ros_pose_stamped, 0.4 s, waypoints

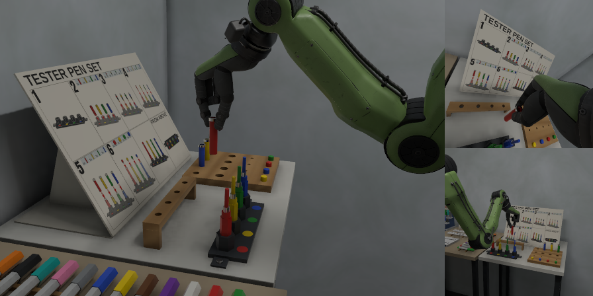R 509 -270 1034, 3 -2 -100, 90 -43 3, 3, tips 15 34 124, 16 58 126, 7 45 65, -10 42 58. Camera 269 366 1208, 31 -90 -31, -94 -34 3
pose: {position: {x: 0.5093, y: -0.2698, z: 1.0343}, orientation: {x: 0.847, y: 0.532, z: 0.006, w: 0.014}}
gripper: {position: 0.0025}
thumb: {thumb_x: 0.0152, thumb_y: 0.0339, thumb_z: 0.1244}
index: {index_x: 0.0157, index_y: 0.0582, index_z: 0.1260}
middle: {middle_x: 0.0067, middle_y: 0.0447, middle_z: 0.0647}
ring: {ring_x: -0.0098, ring_y: 0.0421, ring_z: 0.0576}

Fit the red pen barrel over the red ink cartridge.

pose: {position: {x: 0.4458, y: -0.1667, z: 1.0452}, orientation: {x: 0.723, y: 0.691, z: 0.007, w: 0.011}}
gripper: {position: 0.0000}
thumb: {thumb_x: 0.0161, thumb_y: 0.0428, thumb_z: 0.1216}
index: {index_x: 0.0170, index_y: 0.0501, index_z: 0.1228}
middle: {middle_x: 0.0067, middle_y: 0.0446, middle_z: 0.0645}
ring: {ring_x: -0.0097, ring_y: 0.0413, ring_z: 0.0582}
